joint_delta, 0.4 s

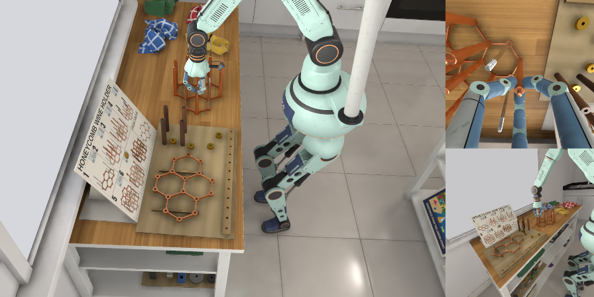R joints 6 24 114 0 35 -57, 424 -47 134, -1 -1 -100, 62 78 -1, 10, tips 0 -13 146, 11 6 145, -12 6 145. Torso joints 268. Base. Camera 570 1184 1189, -14 -65 -75, -99 15 6

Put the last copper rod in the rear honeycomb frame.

R500489497500515500509t500494500i505503500m495503500
